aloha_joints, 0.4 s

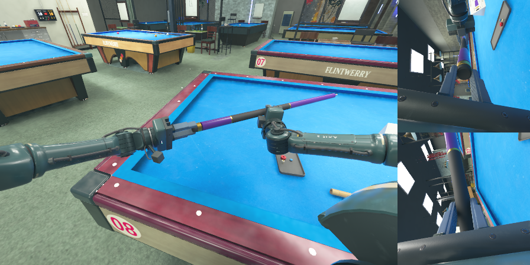R joints 58 81 -80 113 -16 -68 16, 526 -514 238, 81 -58 -7, -8 1 -100, 25. L joints 90 2 -120 61 47 42 122, 531 -199 243, 0 -100 -1, 30 1 -95, 26. Torso joints 371. Base. Head -24 36. Camera 110 -36 553, 74 -33 -59, -41 -91 0
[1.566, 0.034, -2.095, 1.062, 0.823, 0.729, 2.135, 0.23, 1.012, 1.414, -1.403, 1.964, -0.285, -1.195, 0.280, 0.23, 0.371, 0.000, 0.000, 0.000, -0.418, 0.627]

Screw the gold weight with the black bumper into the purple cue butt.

[1.491, 0.065, -1.951, 1.058, 0.614, 0.681, 1.336, 0.00, 1.054, 1.429, -1.380, 1.985, -0.115, -1.164, 0.094, 0.01, 0.373, 0.000, 0.000, 0.000, -0.416, 0.627]
